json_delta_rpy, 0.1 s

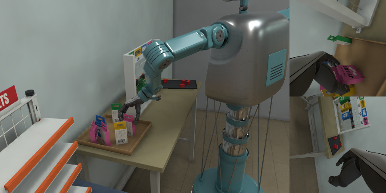R 358 -438 152, 44 -28 -85, 59 80 4, 24, tips 15 20 124, 15 74 126, 6 43 74. L 291 547 88, -18 47 -86, -93 -36 0, 67, tips 16 -6 124, 24 -89 126, 6 -88 125. Base. Camera -626 1159 703, 72 -57 -40, -63 -78 -4

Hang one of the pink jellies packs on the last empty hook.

{"left": {"position": {"x": -0.5, "y": -0.8, "z": -2.0}, "grip": 0.65, "index": {"index_x": 0.0, "index_y": 1.0, "index_z": 0.0}}}
